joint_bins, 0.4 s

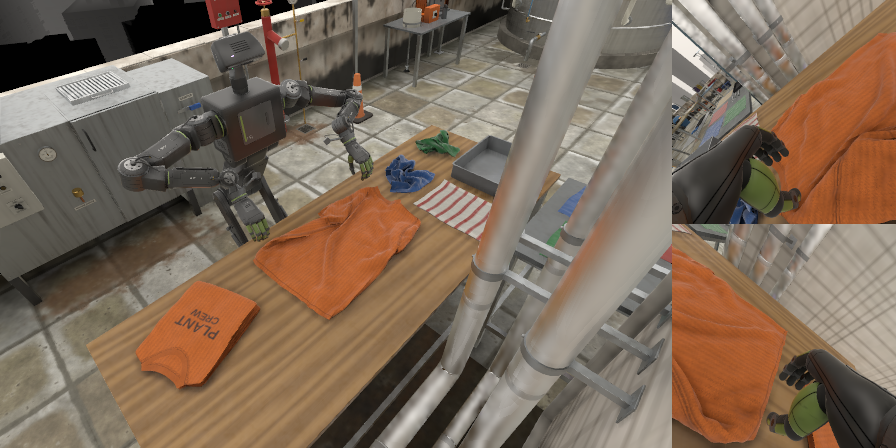R joints 98 74 -115 135 37 -63 79, 418 -269 162, 7 -1 -100, 100 -3 7, 48, tips 15 16 124, 21 78 125, 4 78 125, -13 79 122, -28 80 109. L joints 48 64 -56 129 39 -74 60, 447 237 165, 7 -1 -100, -100 3 -7, 47, tips 15 -16 124, 21 -78 125, 4 -78 125, -13 -78 121, -28 -80 109. Torso joints 460. Base. Camera 1336 -737 1113, -53 50 -68, 71 71 -4

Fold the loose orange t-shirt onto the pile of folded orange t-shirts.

105 119 123 127 103 124 153 103 128 132 128 128 125 128 128 127 128 128 126 128 128 126 128 114 97 111 139 94 105 147 106 129 125 128 128 130 128 128 130 128 128 129 128 128 129 128 128 128 128 128
